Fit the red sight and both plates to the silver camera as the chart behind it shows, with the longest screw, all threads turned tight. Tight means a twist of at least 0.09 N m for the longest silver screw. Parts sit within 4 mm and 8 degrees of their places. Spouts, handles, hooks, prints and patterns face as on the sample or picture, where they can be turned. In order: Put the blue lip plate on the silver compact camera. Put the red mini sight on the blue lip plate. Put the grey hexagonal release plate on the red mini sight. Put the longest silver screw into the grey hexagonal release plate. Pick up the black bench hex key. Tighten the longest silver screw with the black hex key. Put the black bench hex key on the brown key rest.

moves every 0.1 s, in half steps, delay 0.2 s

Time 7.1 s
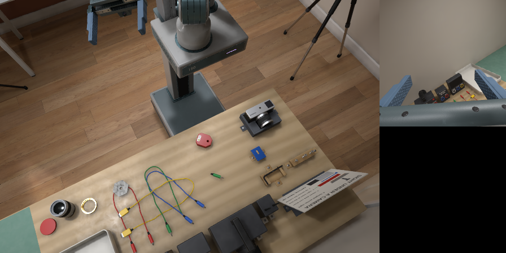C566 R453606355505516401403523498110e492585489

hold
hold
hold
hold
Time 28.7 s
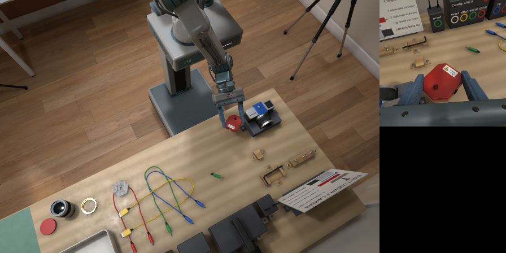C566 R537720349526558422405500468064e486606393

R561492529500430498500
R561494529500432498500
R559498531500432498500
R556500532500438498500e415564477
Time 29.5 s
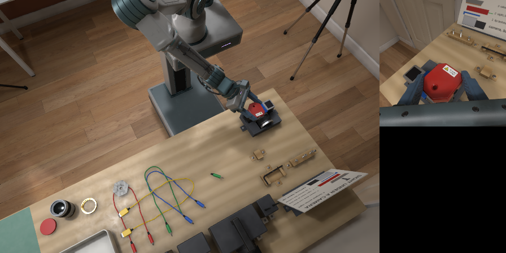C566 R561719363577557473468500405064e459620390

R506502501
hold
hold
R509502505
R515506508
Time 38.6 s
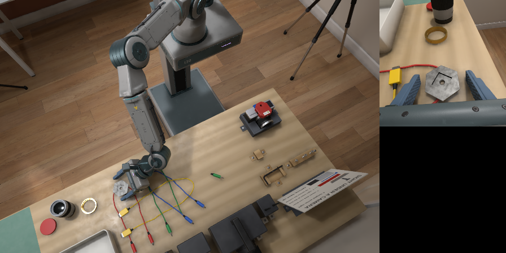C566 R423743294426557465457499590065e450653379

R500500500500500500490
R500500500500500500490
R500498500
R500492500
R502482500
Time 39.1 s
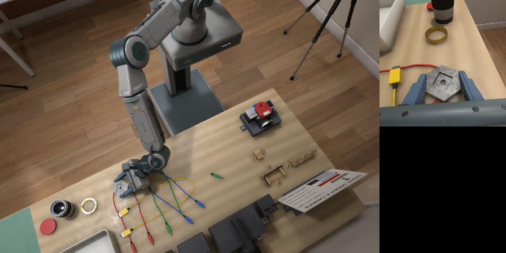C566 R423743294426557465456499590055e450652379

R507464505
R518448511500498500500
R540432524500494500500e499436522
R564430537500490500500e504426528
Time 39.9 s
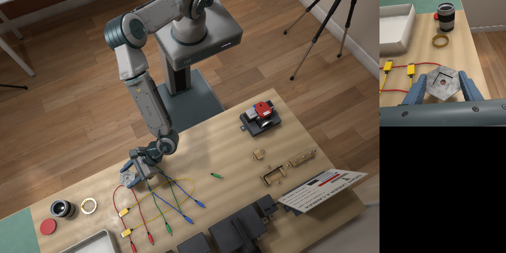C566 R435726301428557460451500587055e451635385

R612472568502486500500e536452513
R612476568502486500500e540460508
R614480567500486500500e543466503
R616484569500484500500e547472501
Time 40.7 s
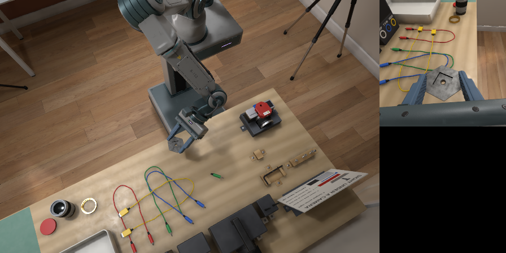C566 R481715328439557445433500574055e466616389

R614492567500484500500e569498485
R616494567502486500500e573500485
R616496567504486497500e575506484
R616498569504486497500e575510484
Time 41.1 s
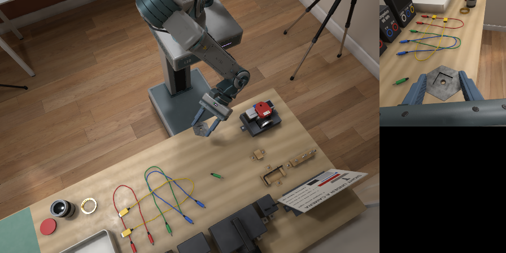C566 R505713342445557439426500567055e479614387

R614500569506486497500e579516486
R614502567506486497500e583520487
R613504563504488497500e588522491
R607510562504490497500e590528492
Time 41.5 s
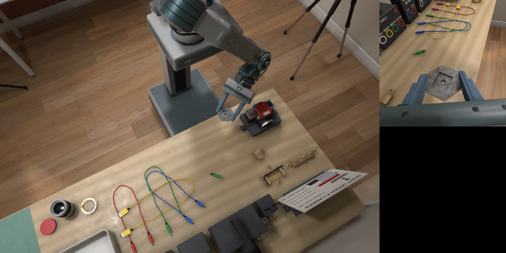C566 R529712356452559435419500559055e495616384

R593512552e582530495
R575514541502498498500e570528497
R549512527e548522499
R529510516
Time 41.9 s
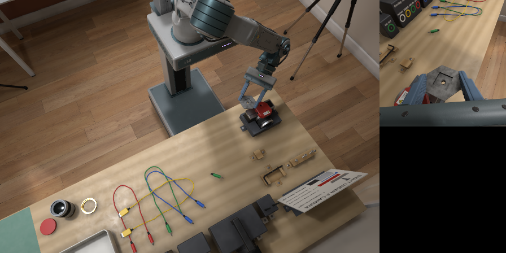C566 R551714368458562433415500553055e513622382

hold
hold
R500500500
hold
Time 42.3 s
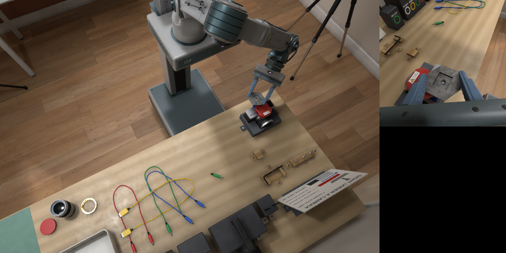C566 R558716372458562434415500553055e520625382

R502500498
R509500493
R516500487498500502500
R524502482496500503500
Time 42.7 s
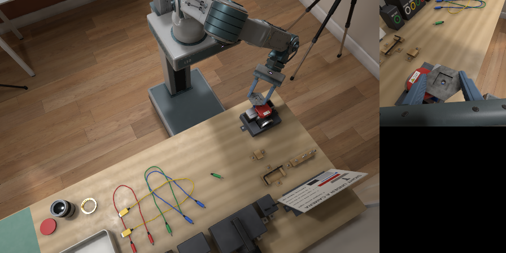C566 R559716371459562434415500553055e520625382

R523506480496502501500e525506506
R516512487e526500510
R509514495498500500500e522496511
R504510499
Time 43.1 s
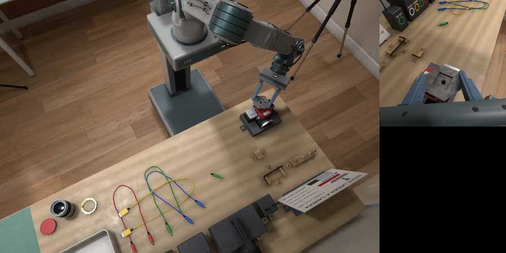C566 R563717368457560433416500554055e524627383

R500506500
R498504500
hold
hold
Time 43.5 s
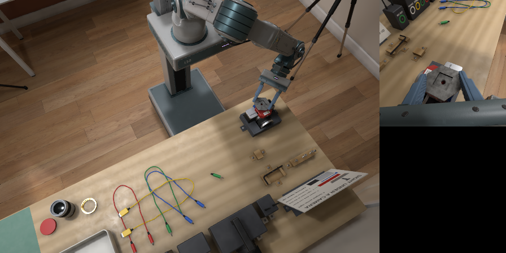C566 R564719368457560432416501554055e527626384

R500502500502500500516
hold
hold
hold
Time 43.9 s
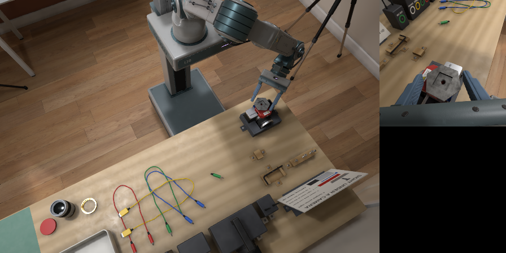C566 R564719368457560432416500554071e527627384

R500494500
R500486502
R502472502500496498500
R508458499499488494500
R516446487498474488500
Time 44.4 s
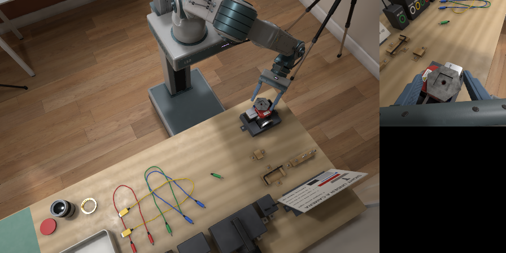C566 R564718368457560432416500554071e527626384

R527442476497458480500e430442521
R539444464496446474500e414446517
R548452454494440473500e407456514
R555458449493438471500e406470508
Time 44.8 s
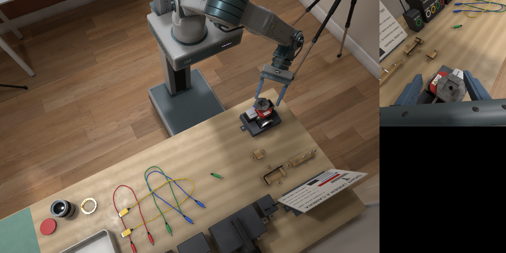C566 R567708365474562426408508538071e518616388

R559464446491436471500e405490499
R559468446492438473500e409506490
R558474444497440480500e417520485
R555480447505450493500e444512492
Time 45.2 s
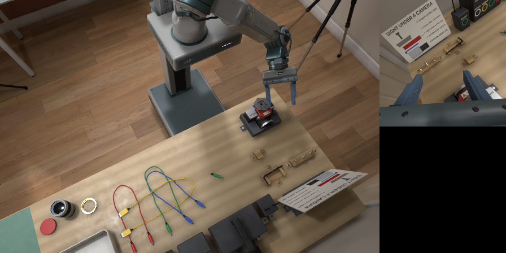C566 R578699356520559422404527496071e499609390

R545490451515464508500e490488512
R538496460521476519500
R531498467524486523500
R524496472522492523500
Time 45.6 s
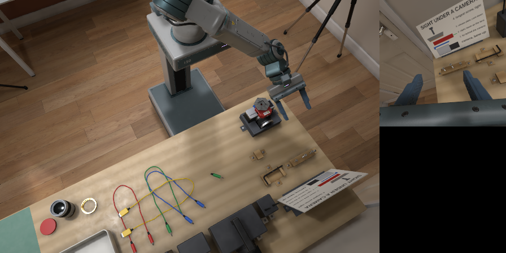C566 R588696345547561436412532465071e489610389

R520496473520494523500
R520498473522494525500
R521504468527492530500
R525506466533488533500
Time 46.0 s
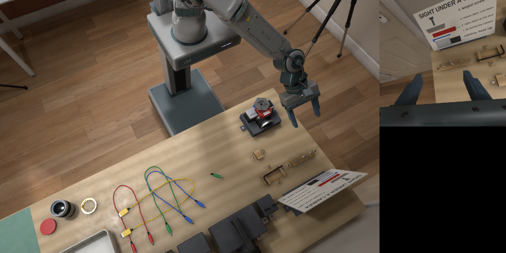C566 R593695338540577450410523463071e500604395

R527510463538486537500
R527510465538486537500
R525510466536486535500
R521514468531488530500
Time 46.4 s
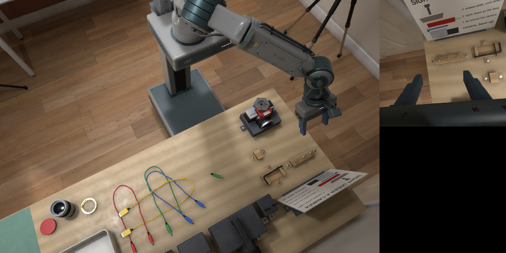C566 R598696331523593472409511461071e507619383

R517518469524490523500
R514520474515494516500
R509516482507498509500
R504510489503500504500
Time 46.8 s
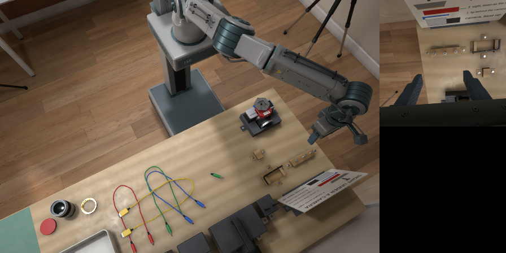C566 R603699325504600496411502454071e529639379

hold
R499500496
hold
R500500500
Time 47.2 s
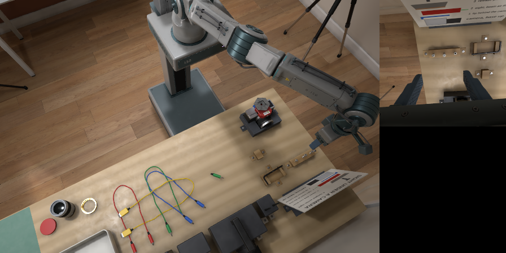C566 R605701323500600500412500453071e538646380

R500504500
R498512500e498516498
R500528500e500532498
R500544500e500544498
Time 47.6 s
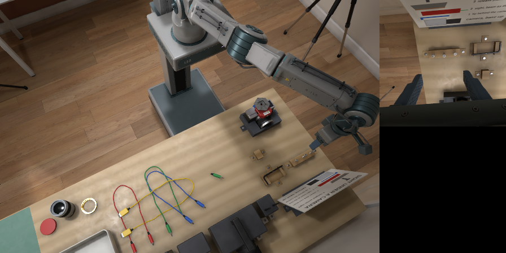C566 R605702323500600500412500453071e538647380

R500554500e498546498
R498558500e498550498
R500552500e500550498
R500544500e500546500
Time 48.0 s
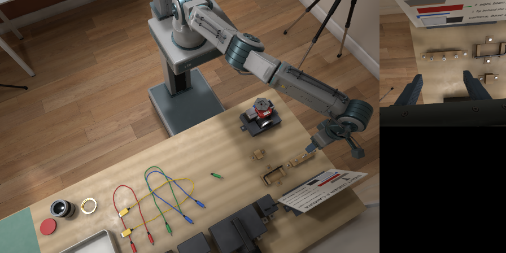C566 R604712323500600500412500453071e538654380

R500542500e500546500
R500542500e500544500
R500542500e500544500
R500544500e500544500
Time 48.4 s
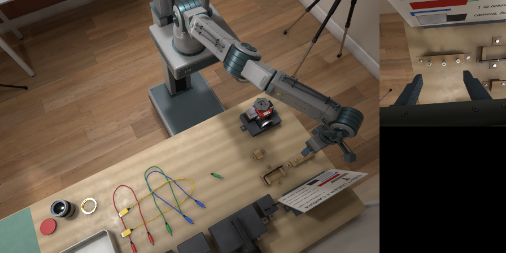C566 R605721323500600500412500453071e537664380

R500540500e502542502
R500528500e503536504
hold
hold
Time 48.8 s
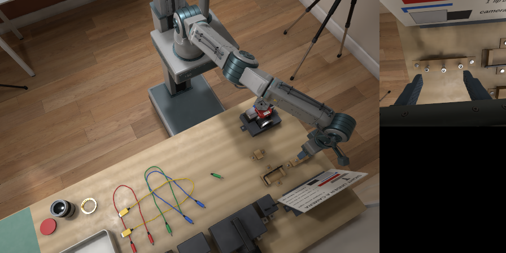C566 R605730323500600500412500453071e538673380

hold
hold
hold
R498508498500500500460
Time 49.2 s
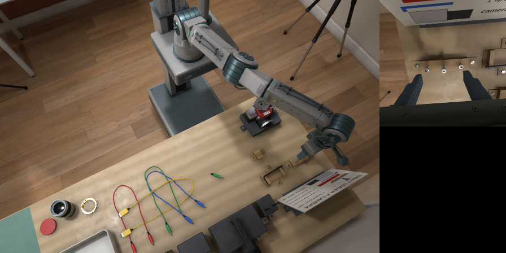C566 R605730323500600500412500453071e538675380

R497516496500502500460
R499524494500502500460
R499526496500502500488
R500520498
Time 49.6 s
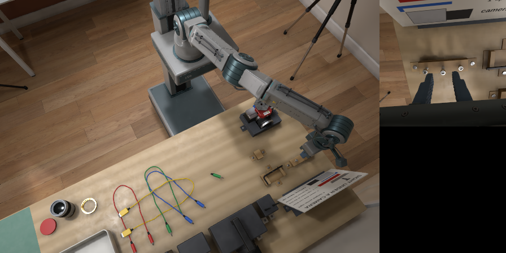C566 R604732322500600500411500454023e538676380

R498510498
hold
hold
R500500500
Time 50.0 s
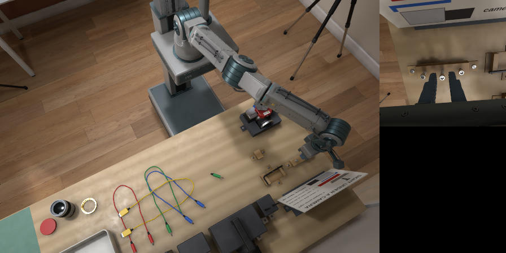C566 R604736322500600500411500454020e538677379

hold
hold
R500498500
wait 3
R500500500500500500480
hold
hold
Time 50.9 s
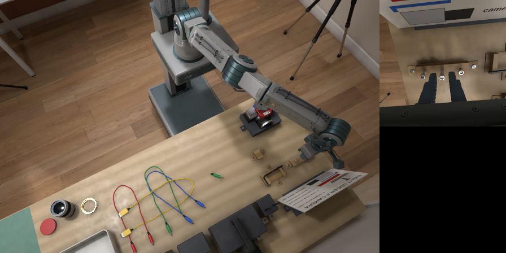C566 R604736322500600500411500454020e538677379

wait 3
R500496500
R500490500
R500478500
R500466500
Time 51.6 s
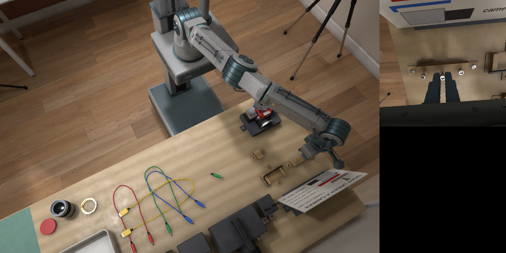C566 R604735322500600500411500454008e538677379

R496448503500496500500
R493434509500492500500
R481420523500484500500
R464414542500474500500
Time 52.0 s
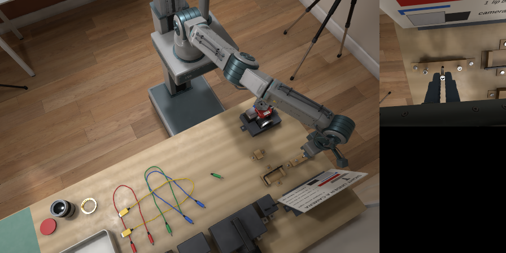C566 R604729322500600500412500453008e539675380

R445418563500466500500e397408500
R428430584500464500500e375404505
R418446598502462500500
R413460605502460500500
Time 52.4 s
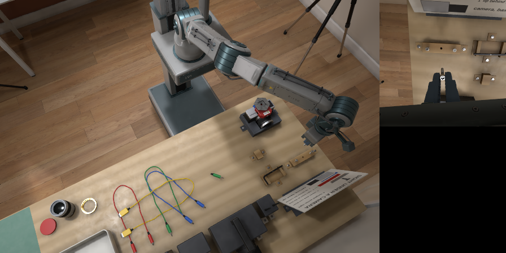C566 R598712330500600499420499439008e526660381

R413474605502460500500
R413486605500462500500
R420498597500466500500e401454542
R432510583502472500500e417476529
